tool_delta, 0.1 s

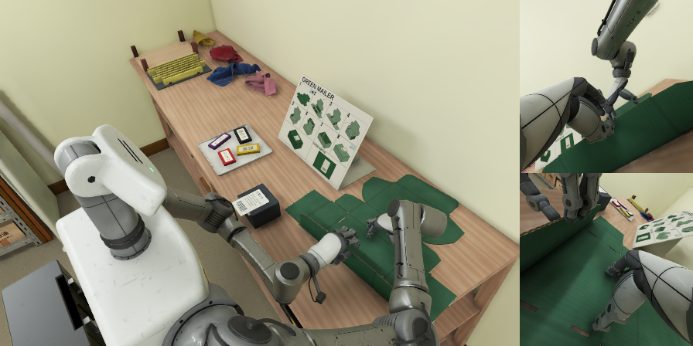R 265 1000 697, 1 100 2, -57 -1 82, 92, tips 10 -5 134, 24 103 137, 7 104 134, -11 108 131. L 150 924 633, 56 71 43, -56 71 -42, 18, tips 16 -36 131, 24 -68 133, 6 -74 134, -11 -75 131. Base. Camera 1016, -9 68 73, 99 13 0

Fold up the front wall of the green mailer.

R503497520503502500499t500502501i501503499m500502501r500500500 L500483524500500500512t498512503i501492503m500498501r500500500 B500500500
